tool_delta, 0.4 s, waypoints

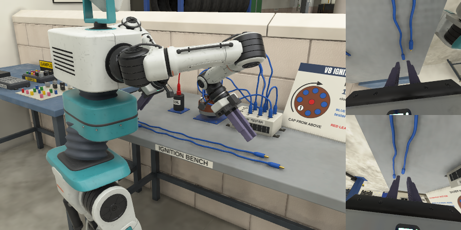R 276 451 1004, 58 71 -41, 58 0 81, 25. L -159 447 1314, -53 77 37, -57 0 -82, 25. Base. Camera 521, 0 34 94, 100 1 0

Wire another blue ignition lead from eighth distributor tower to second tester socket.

R512498565500501500500 L506501570501500501500 B500500500
